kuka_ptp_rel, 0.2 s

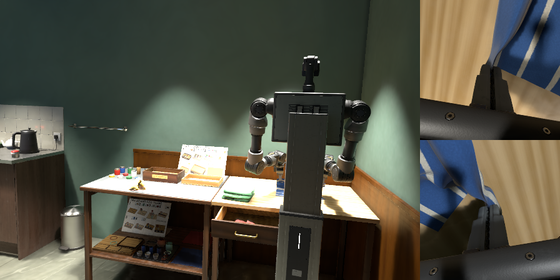R joints 11 -4 -16 89 21 -73 -89, 568 -160 903, 46 3 -89, 88 -12 45, 2. L joints 12 6 -25 93 -6 -75 -54, 548 138 904, 46 -6 -89, -89 -8 -46, 3. Torso joints 939. Base. Camera -1644 58 1423, 95 28 -12, 28 -96 3

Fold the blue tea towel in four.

R: PTP_REL {A1 0.94, A2 -1.55, A3 3.45, A4 -3.30, A5 -3.85, A6 4.05, A7 -0.68}
R: GRIP(3.2)
L: PTP_REL {A1 1.69, A2 0.58, A3 -1.36, A4 -3.42, A5 0.72, A6 3.96, A7 -0.10}
L: GRIP(3.3)
